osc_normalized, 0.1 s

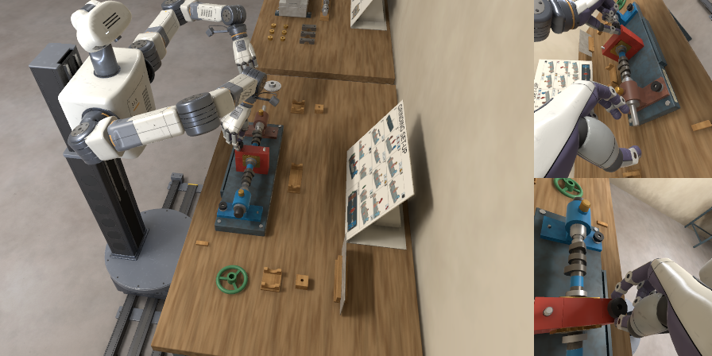R 444 0 153, 0 0 -100, -50 -87 0, 6, tips 6 31 125, 26 61 126, 7 44 72, -10 41 64, -21 40 57. L 420 322 207, 25 7 -97, -24 97 1, 48, tips 15 -15 124, 24 -78 125, 6 -78 125, -10 -41 66, -22 -39 60. Base. Camera 691 -1043 1145, -10 67 -74, 99 14 0

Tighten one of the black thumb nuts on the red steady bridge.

[0.000, 0.000, 0.000, 0.000, 0.000, 0.000, 1.00, 0.007, 0.004, -0.006, -0.009, 0.002, -0.003, 0.000, 0.000, 0.000, 0.000, 0.000, 0.000, 0.004, 0.000, 0.006, 0.000, 0.000, 0.000, 0.000, 0.000, 0.000, 0.00, 0.000, 0.000, 0.000, 0.000, 0.000, 0.000, 0.000, 0.000, 0.000, 0.000, 0.000, 0.000, 0.000, 0.000, 0.000, 0.000, 0.000, 0.000]
